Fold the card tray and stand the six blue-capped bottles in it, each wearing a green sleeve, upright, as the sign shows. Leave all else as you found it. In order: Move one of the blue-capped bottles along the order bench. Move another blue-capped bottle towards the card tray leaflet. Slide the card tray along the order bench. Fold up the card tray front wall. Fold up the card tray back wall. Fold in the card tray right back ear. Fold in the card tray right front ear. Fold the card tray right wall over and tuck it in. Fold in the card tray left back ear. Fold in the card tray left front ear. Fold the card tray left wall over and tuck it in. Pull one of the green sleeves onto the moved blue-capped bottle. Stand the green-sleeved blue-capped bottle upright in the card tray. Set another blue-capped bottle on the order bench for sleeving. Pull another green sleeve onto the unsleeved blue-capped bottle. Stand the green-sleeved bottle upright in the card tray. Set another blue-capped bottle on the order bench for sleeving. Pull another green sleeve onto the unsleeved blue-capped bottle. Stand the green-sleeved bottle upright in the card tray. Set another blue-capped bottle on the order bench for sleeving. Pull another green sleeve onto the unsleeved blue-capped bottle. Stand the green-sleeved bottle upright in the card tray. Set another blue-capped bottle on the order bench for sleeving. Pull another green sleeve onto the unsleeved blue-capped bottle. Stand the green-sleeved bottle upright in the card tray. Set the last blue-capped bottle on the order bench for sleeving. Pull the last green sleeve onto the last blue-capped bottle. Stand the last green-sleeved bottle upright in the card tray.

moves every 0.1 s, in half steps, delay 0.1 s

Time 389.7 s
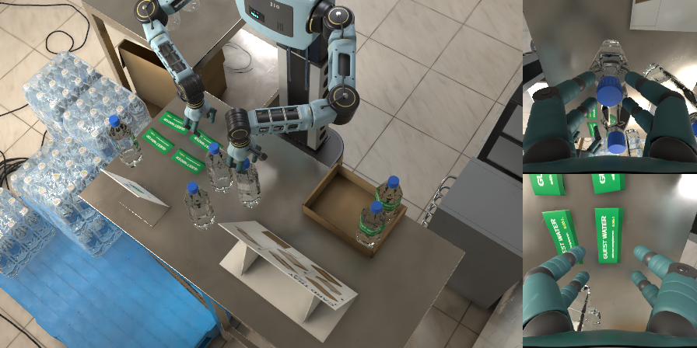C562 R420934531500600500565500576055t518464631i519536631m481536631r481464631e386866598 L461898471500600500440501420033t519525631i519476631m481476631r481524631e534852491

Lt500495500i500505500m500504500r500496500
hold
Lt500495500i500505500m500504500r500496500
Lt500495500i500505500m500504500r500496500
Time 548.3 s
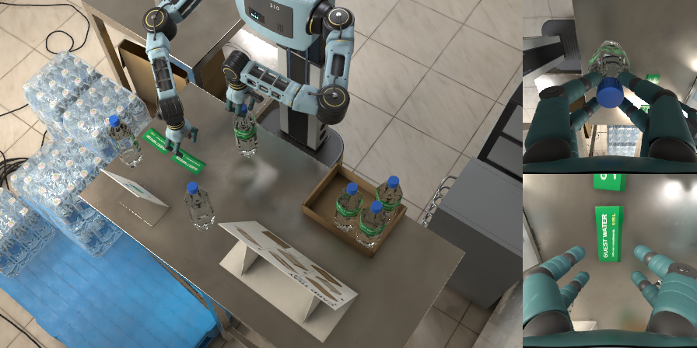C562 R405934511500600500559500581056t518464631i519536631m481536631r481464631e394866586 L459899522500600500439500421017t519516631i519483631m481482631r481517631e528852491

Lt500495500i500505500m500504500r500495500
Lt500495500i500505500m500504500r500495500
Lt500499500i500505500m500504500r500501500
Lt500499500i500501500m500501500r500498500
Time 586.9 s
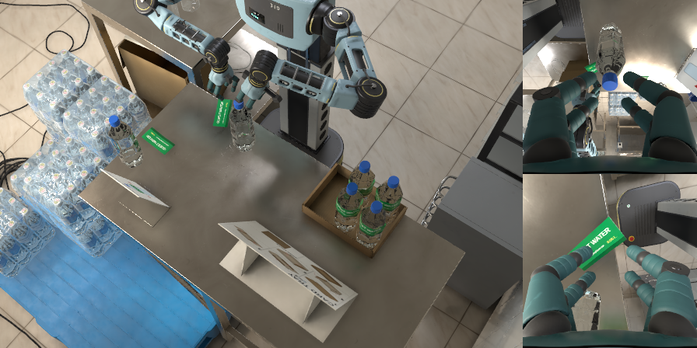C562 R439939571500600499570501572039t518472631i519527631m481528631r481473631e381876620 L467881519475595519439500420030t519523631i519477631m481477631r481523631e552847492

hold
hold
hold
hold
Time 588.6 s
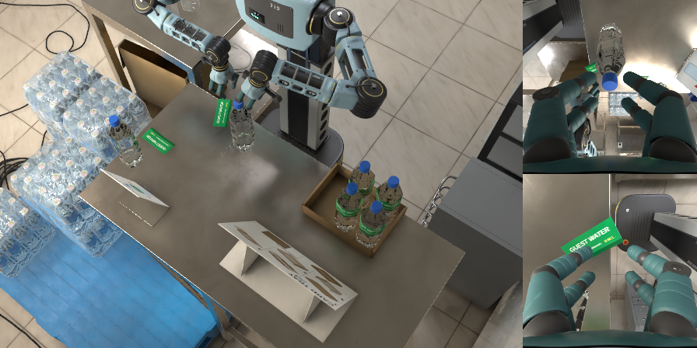C562 R440939572500600500561500579040t518472631i519528631m481528631r481472631e381875619 L467881519475595519439500420030t519523631i519477631m481477631r481523631e552847492

hold
hold
hold
hold
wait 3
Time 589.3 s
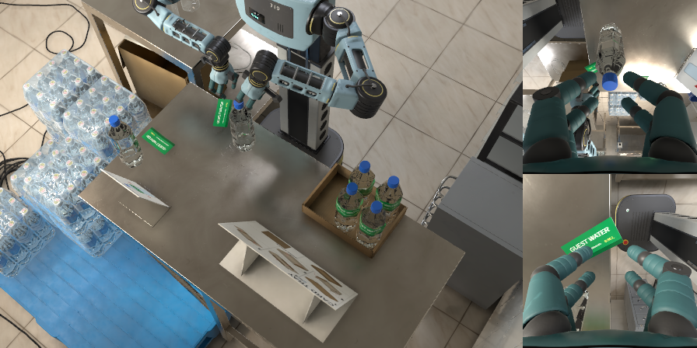C562 R440939572500600500561500579040t518472631i519528631m481528631r481472631e381875619 L467881519475595519439500420030t519523631i519477631m481477631r481523631e552847492

hold
hold
hold
hold
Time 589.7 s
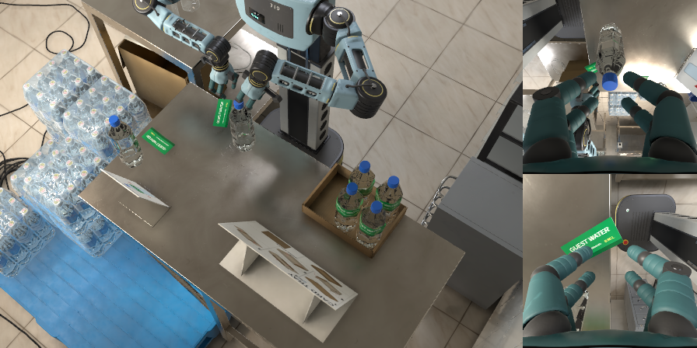C562 R440939572500600500561500579040t518472631i519528631m481528631r481472631e381875619 L467881519475595519439500420030t519523631i519477631m481477631r481523631e552847492

hold
R496514492498528500500t500496500i500503500m500504500r500496500
R490530484498558500500t500491500i500509500m500509500r500490500
R486542476500584498500r500491500
R484546474500596500500
R484548474500598500500
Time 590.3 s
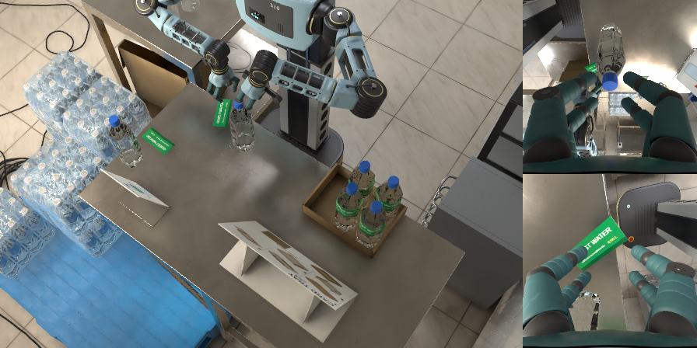C562 R439942570500600500577500563053t518465631i519534631m481534631r481466631e382877620 L467881519475595519439500420030t519523631i519477631m481477631r481523631e552847492

R486548474498600500500
R486548472498598500500
R486548474498594500500
R488552482498570500500
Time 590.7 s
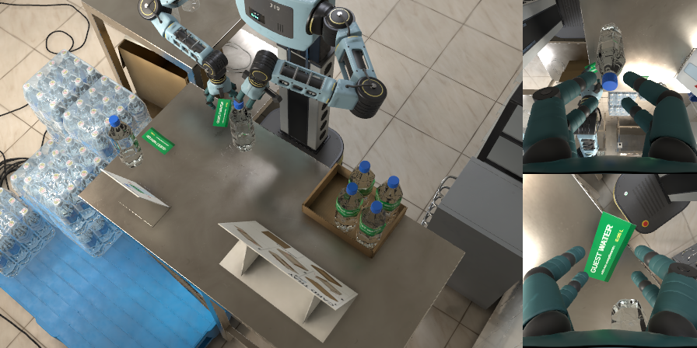C562 R436950565500600500599500516057t518464631i519537631m481537631r481463631e385882620 L467881519475595519439500420030t519523631i519477631m481477631r481523631e552847492

R494552490
R498544498
R500532502
R500522502
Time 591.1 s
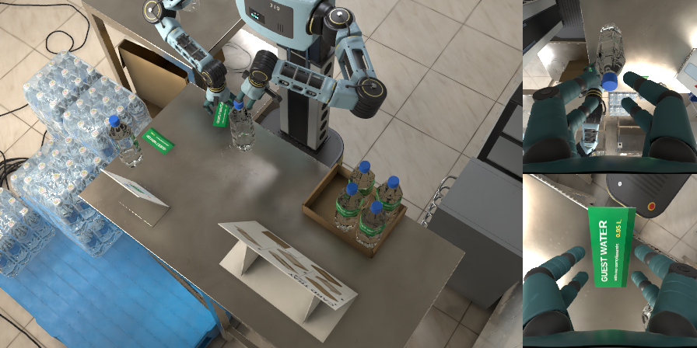C562 R435958563500600500599500485057t518464631i519537631m481537631r481463631e387887621 L467881519475595519439500420030t519523631i519477631m481477631r481523631e552847492

R500518502i500499500m500499500r500501500
R500512502500500500500t500503500i500496500m500496500r500504500
hold
hold
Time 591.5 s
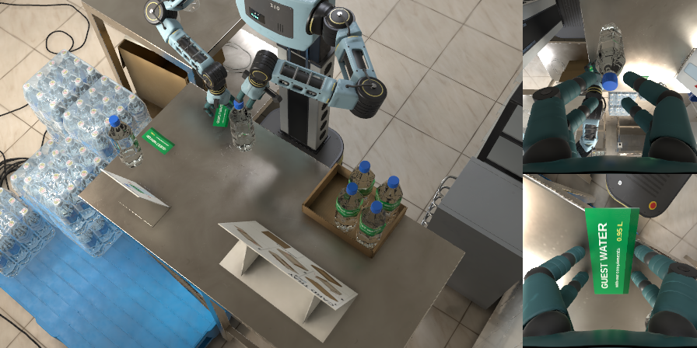C562 R435961563500600499599500485056t518464631i519536631m481536631r481464631e388888621 L467881519475595519439500420030t519523631i519477631m481477631r481523631e552847492

R502502502500502500500t500503500i500496500m500497500r500503500
R500502502500516500500m500497500r500503500
R500502502500532500500t500503500i500496500m500497500r500503500
R500502502500546500500t500503500m500497500r500503500
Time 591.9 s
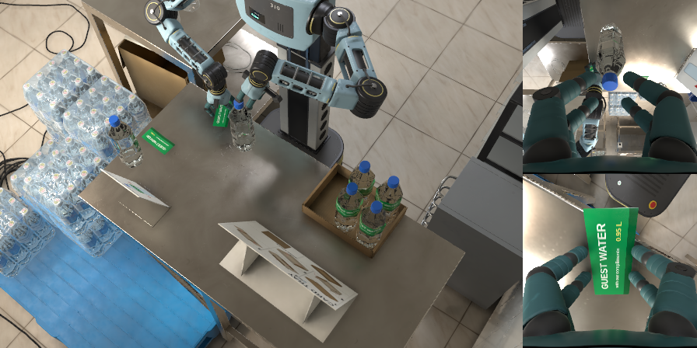C562 R435961563500600500598500481049t518467631i519532631m481533631r481468631e388888621 L467881519475595519439500420030t519523631i519477631m481477631r481523631e552847492

R500502504500552500500t500502500
R498502504500554500500m500499500
R498502504500556500500t500502500i500499500m500498500r500501500e504508506
R498502502500556500500t500501500m500499500
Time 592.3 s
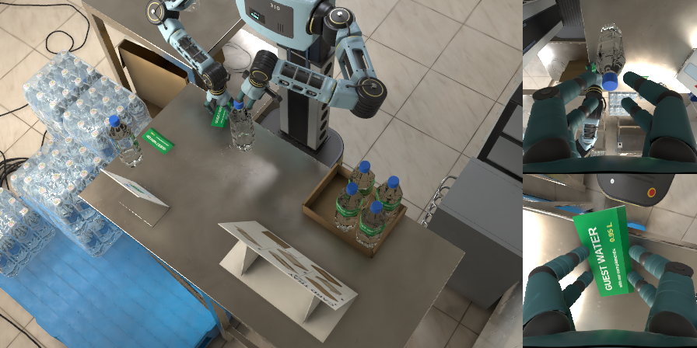C562 R435961563500600500588500453045t518469631i519530631m481531631r481470631e389890623 L467881519475595519439500420030t519523631i519477631m481477631r481523631e552847492

R500502502500554500500
R500502502500540500500t500501500m500499500
R500498504
R500480504t500499500i500502500m500501500r500498500
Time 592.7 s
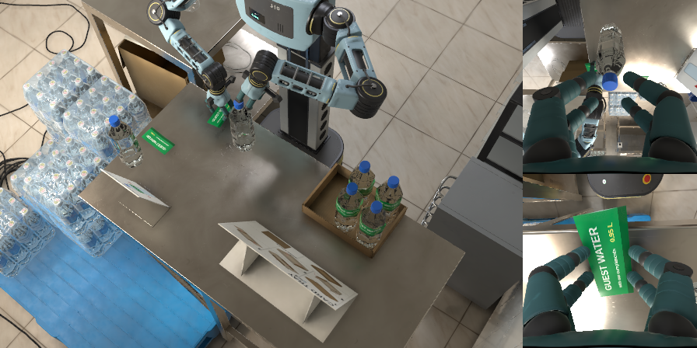C562 R435961563500600500576500435044t518470631i519530631m481531631r481471631e390891623 L467881519475595519439500420030t519523631i519477631m481477631r481523631e552847492

R500460502t500496500i500504500m500503500r500495500
R500440502t500494500i500506500m500505500r500494500
R502434504500494502500t501500500i500499500m500499500r500500501
R504442508500464502500t500504500i500495500m500495500r500505500
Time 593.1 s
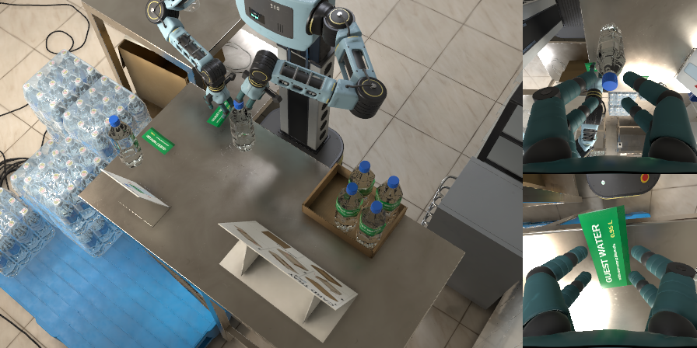C562 R434955563500600500574500433051t518466631i519533631m481533631r481467631e389890624 L467881519475595519439500420030t519523631i519477631m481477631r481523631e552847492

R510454514500428500500i500496500m500495500r500505500
R512464518500398500500t500501500m500498500r500502500
R514468522500384500500t500502500i500496500m500496500r500504500
R514470522500378500500t500500501i500499500m500499500r500501500
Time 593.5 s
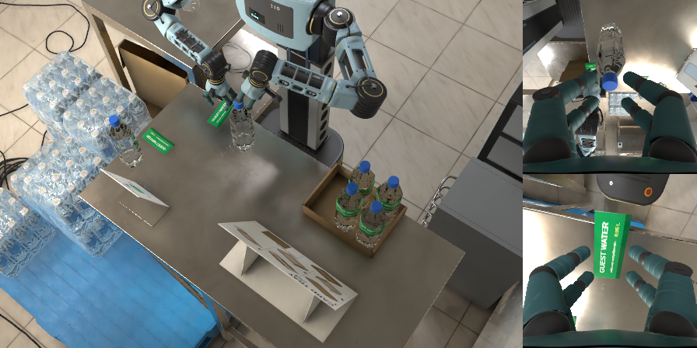C562 R436948565500600499593500463044t518470631i519529631m481529631r481471631e386886623 L467881519475595519439500420030t519523631i519477631m481477631r481523631e552847492

R516470524502376500500t500502500i500497500m500496500r500504500
R516472524502376500500i500501500m500501500r500499500
R516472524502376500500m500501500r500499500
R516470522500376500500i500501500r500499500e484462486
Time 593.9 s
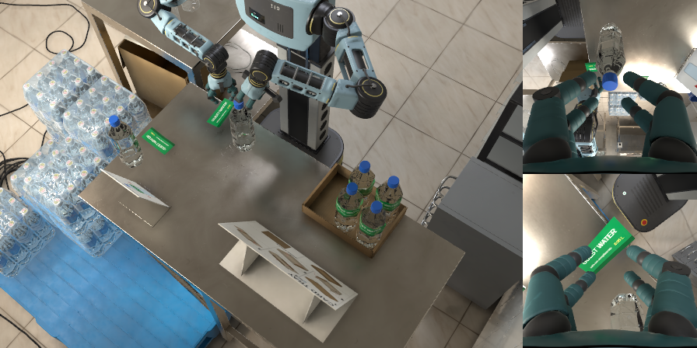C562 R438943569500600499593500536040t518472631i519528631m481527631r481472631e383880621 L467881519475595519439500420030t519523631i519477631m481477631r481523631e552847492

R516472522500382500500
R512480516500414500500
R508488512500450500500
hold
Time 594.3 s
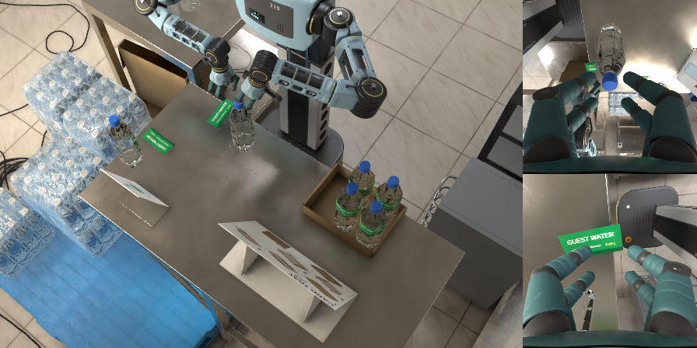C562 R440939571500600499563500577040t518472631i519528631m481528631r481472631e381876620 L467881519475595519439500420030t519523631i519477631m481477631r481523631e552847492

hold
hold
hold
R510518514480500518500t500505500i500495500m500495500r500505500
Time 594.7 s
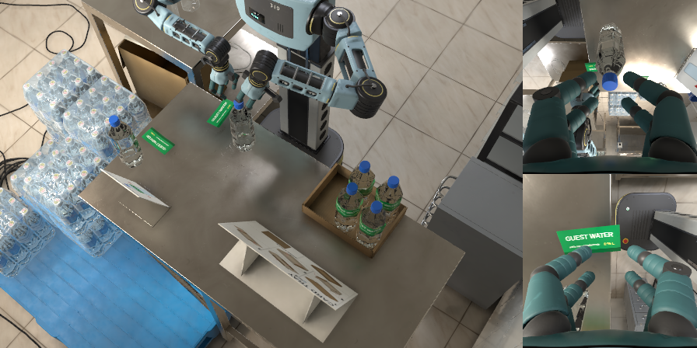C562 R440939571501600499561500579040t518472631i519528631m481528631r481472631e381875620 L467881519475595519439500420030t519523631i519477631m481477631r481523631e552847492

R520536526460500534500
R532548536442500546500t500505500i500495500m500495500r500505500
R538552542434500550500t500504500i500495500m500495500r500505500
R540552542430500552500t500504500i500495500m500495500r500505500
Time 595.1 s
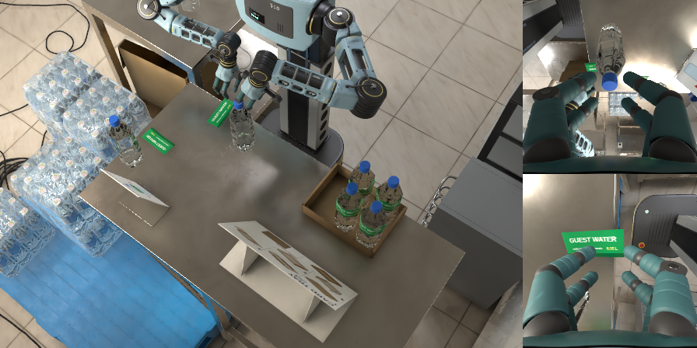C562 R442945574484597481559525577030t518477631i519523631m481523631r481477631e383880620 L467881519475595519439500420030t519523631i519477631m481477631r481523631e552847492

R540552540430498550500t500502499i500497499m500496499r500504499e574598494
R532546534432496546500t500502500i500498500m500498500r500502500e576592514
R522542528436496542500i500497499m500497499r500503499e572582538
R514540522440494540500i500499501m500500501r500500501e566570552
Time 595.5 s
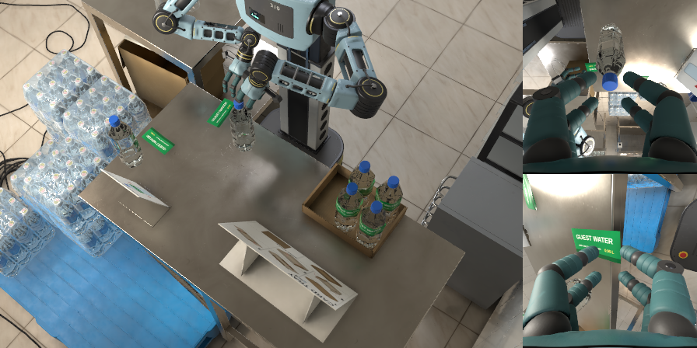C562 R446952579461577449546564562023t518480631i519519631m481519631r481481631e393894619 L467881519475595519439500420030t519523631i519477631m481477631r481523631e552847492

R508540520444494540500t500501500i500497500m500497500r500503500e564560558
R506540520446492540500i500501500m500501500r500499500e566554560
R504540518446492540500i500501500m500501500r500499500e566546558
R502536514450492536500e560538550
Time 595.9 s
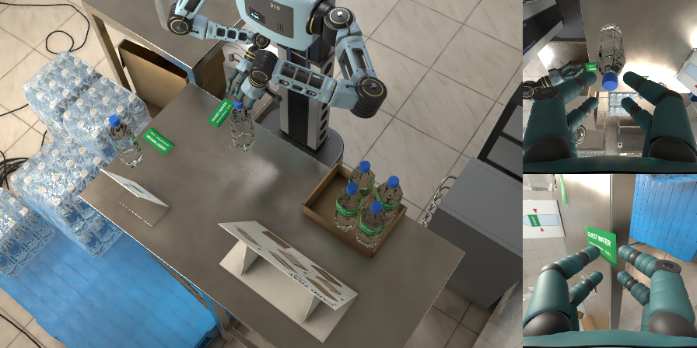C562 R447958581449549429529587540021t518481631i519518631m481518631r481482631e403904627 L467881519475595519439500420030t519523631i519477631m481477631r481523631e552847492

R498530512454490532500e552530542
R494524508458490530500e546524534
R494522506460490526500e544520528
R494516506472492518500
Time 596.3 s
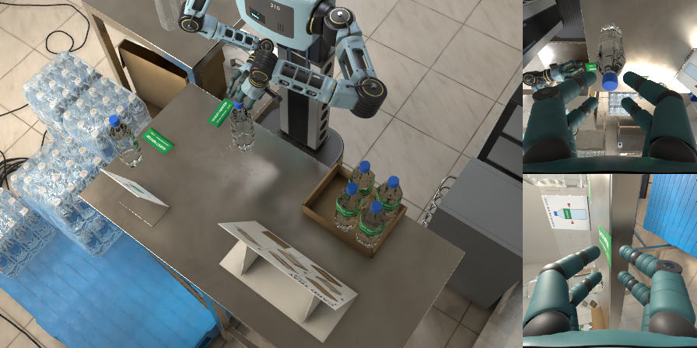C562 R446963582447517417509599514021t518481631i519519631m481519631r481481631e413910635 L467881519475595519439500420030t519523631i519477631m481477631r481523631e552847492

R496510504484494510500
R492504492e504500510
R488500480e498498514
R482500472e494496518
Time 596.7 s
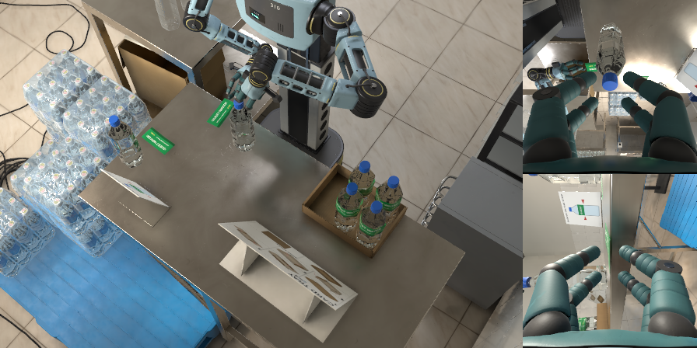C562 R445964581448509415505600507021t518481631i519519631m481519631r481481631e416911637 L467881519475595519439500420030t519523631i519477631m481477631r481523631e552847492

R480498470t500504500i500496500m500495500r500505500e494496518
R484500478e496496514
Rt500504500i500496500m500495500r500505500
R496500496t500504500i500496500m500495500r500505500
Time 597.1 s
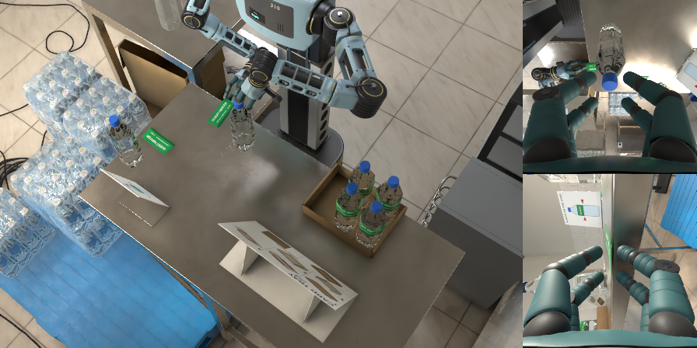C562 R443964577448509415505600508014t518485631i519515631m481514631r481486631e415910640 L467881519475595519439500420030t519523631i519477631m481477631r481523631e552847492

Rt500504500i500496500m500495500r500505500
Rt500504500i500496500m500495500r500505500
Rt500504500i500496500m500495500r500505500
Rt500504500i500496500m500495500r500505500
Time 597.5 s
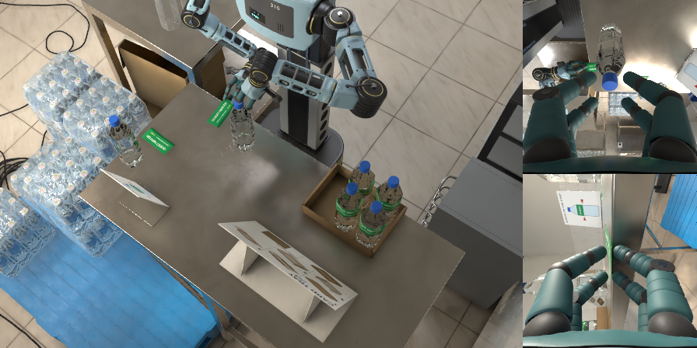C562 R442964576448509415505600508006t518489631i519511631m481510631r481490631e415910640 L467881519475595519439500420030t519523631i519477631m481477631r481523631e552847492

Rt500504500i500496500m500495500r500505500
Rt500504500i500496500m500495500r500505500
Rt500504500i500496500m500494499r500506499
Rt500505500i500495500m500492499r500508499
Rt500506500i500494500
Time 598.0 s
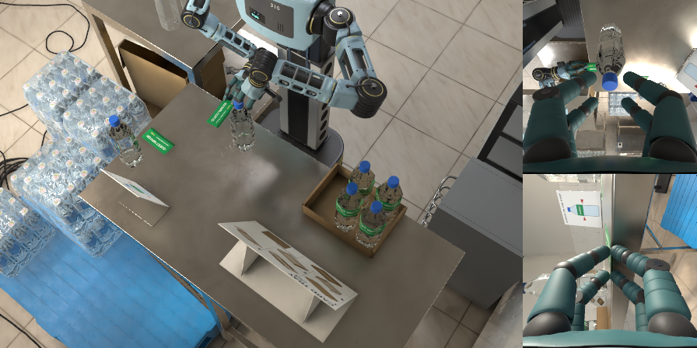C562 R442964576448509415505600508000t518493631i519509632m481508633r481492633e415910640 L467881519475595519439500420030t519523631i519477631m481477631r481523631e552847492

Rt500507499i500493499m500496498r500504498
Rt500506497i500492497m500490496r500510496
Rt500507497m500489496r500511496
Ri500491496
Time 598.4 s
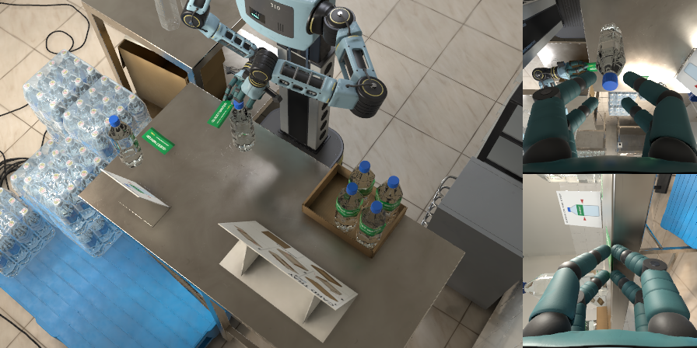C562 R442964577448509415505600508000t518494633i519509633m481508633r481492633e415910640 L467881519475595519439500420030t519523631i519477631m481477631r481523631e552847492

hold
hold
hold
hold
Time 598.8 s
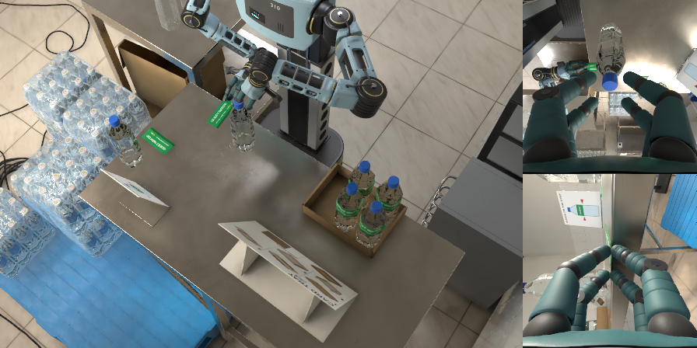C562 R442964576448509415505600508000t518494633i519509633m481507634r481493634e415910640 L467881519475595519439500420030t519523631i519477631m481477631r481523631e552847492

hold
hold
R500490500508502496500 L502506500508500510500t500496500i500503500m500504500r500497500
R500478498516502490500 L502512500518500522500t500495500i500504500m500505500r500495500
R502470496522504486500 L504518500526500532500t500495500i500504500m500505500
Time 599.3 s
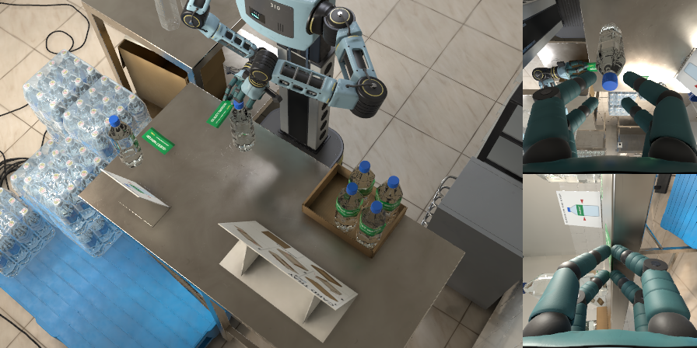C562 R442963576448511415506599509000t518494633i519509633m481507634r481493634e413909640 L467882519474594520439500420027t519521631i519478631m481479631r481522631e555848493

R502464496526504482500 L506518500528500536500t500495500i500504500m500505500r500495500
R500458490534506476500 L506518500528500536500t500495500i500504500m500505500r500495500
R494448484542508470500 L506518500528500536500t500495500i500504500m500505500r500495500
R490440478550510466500 L504520500530500538500t500495500i500504500m500505500r500495500
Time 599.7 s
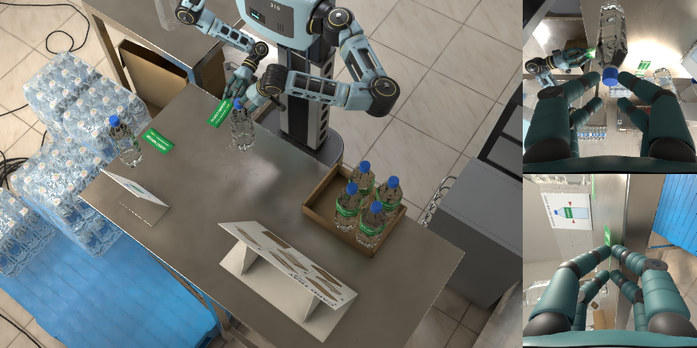C562 R442959576448526419514596522000t518494633i519509633m481507634r481493634e409907642 L467884519459586532439500421017t519515631i519482631m481484631r481517631e564852496

R488436474552510462500 L504520498530500538500t500495500i500504500m500505500r500495500
R484434468554508460500 L504520498528500538500t500495500i500504500m500505500r500495500
R478434464554506458500 L504520498528500538500t500495500i500504500m500505500r500495500
R474434460554504458500e456470466 L504520498528500536500t500495500i500504500m500505500r500495500
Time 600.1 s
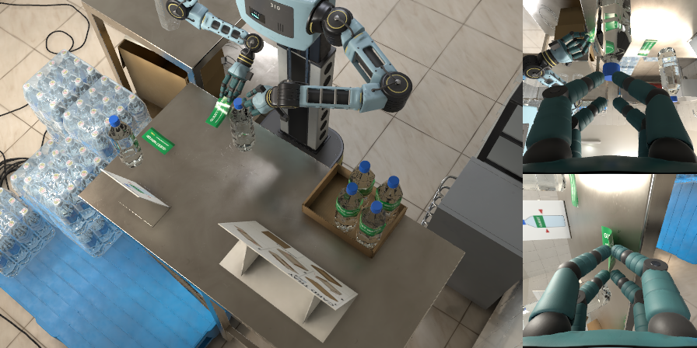C562 R440950571452561436536579549000t518494633i519509633m481507634r481493634e400900643 L467887519442568546438500421005t519508631i519487631m481490631r481510631e576855502

R474436458554502456500 L504520498528498536500i500504500m500505500r500495500
R474440460552500458500 L504520498528498536500i500504500r500496500
R474448462550500460500 L504520498528498536500t500497499i500503499m500504498r500496498
R474454464548498462500 L502514500520498526500i500503499m500505498r500496498
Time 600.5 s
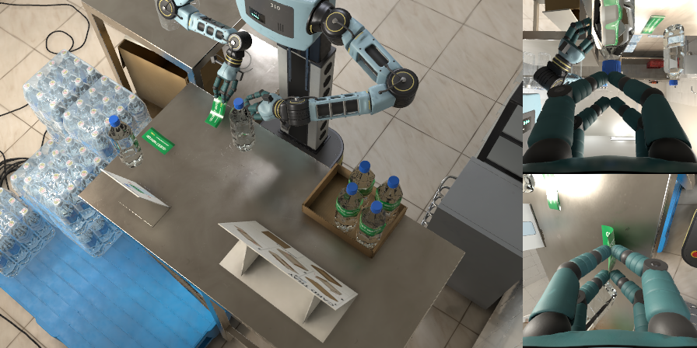C562 R436942566466583455551556565000t518494633i519509633m481507634r481493634e396897638 L467890519432550553438500421000t519505631i519490631m481493632r481507632e579855505

R472458466546500464500 L502508502512500516500
R474458468544500464500
R476458472540500468500
R480460476538500468500e488480442
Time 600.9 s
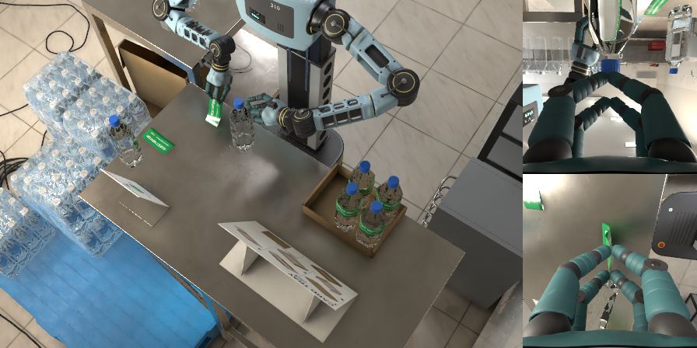C562 R433936561483596478558528576000t518494633i519509633m481507634r481493634e392894630 L468891519427537557439500421000t519504631i519491631m481494631r481507631e581857506

R482462478534500472500e484474444
R488472484526500478500e486476456
R494482492
L500498502
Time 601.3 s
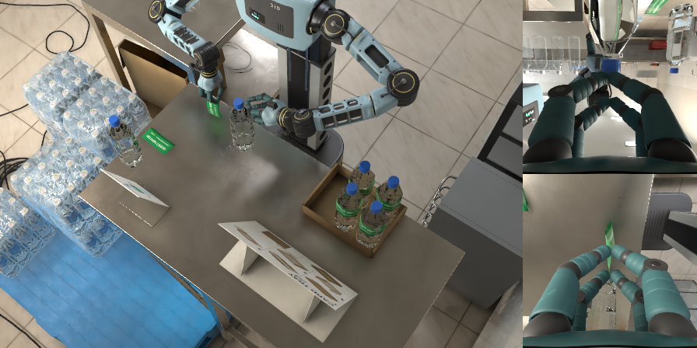C562 R430930557498600497561504579000t518494633i519509633m481507634r481493634e390891622 L467892519427537557438500421000t519504631i519491631m481494631r481507631e581857506

hold
hold
hold
R498468502500536500500e484474488
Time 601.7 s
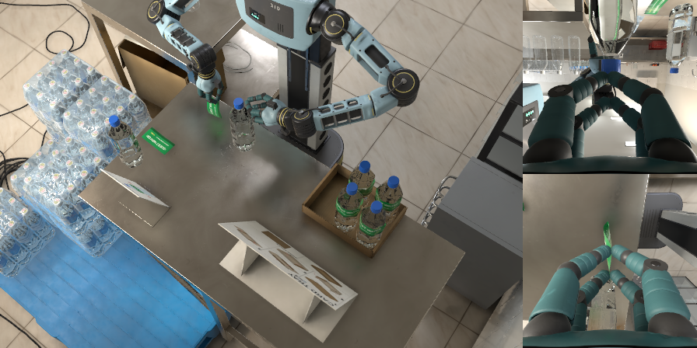C562 R430929557501600500561500579000t518494633i519509633m481507634r481493634e390890620 L468891519427537557438500421000t519504631i519491631m481494631r481507631e581857506

R498436502500572500500e468448476
R500408502500604500500e456422466
R500400504500616500500e454404464
R500396504500622500500e456394466 Li500503499m500504498
